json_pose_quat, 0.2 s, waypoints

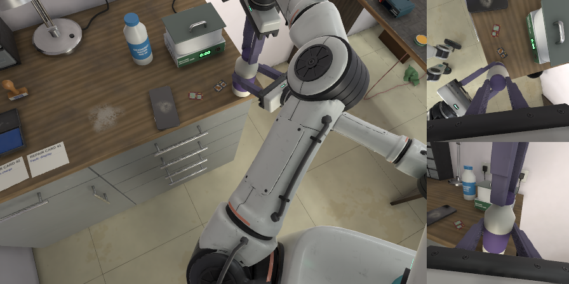R 583 326 89, 47 81 -34, 86 -50 0, 65. L 582 324 173, 0 1 -100, 80 59 1, 40. Camera 50 269 765, 38 10 -92, 32 -95 3
{"right": {"position": [0.583, 0.326, 0.089], "rotation": [0.285, -0.710, -0.409, -0.497], "gripper": 0.065}, "left": {"position": [0.582, 0.324, 0.173], "rotation": [0.001, 0.451, 0.893, 0.003], "gripper": 0.040}}

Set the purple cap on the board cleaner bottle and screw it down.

{"right": {"position": [0.583, 0.325, 0.089], "rotation": [0.285, -0.711, -0.410, -0.495], "gripper": 0.057}, "left": {"position": [0.582, 0.325, 0.172], "rotation": [0.000, 0.454, 0.891, 0.002], "gripper": 0.049}}
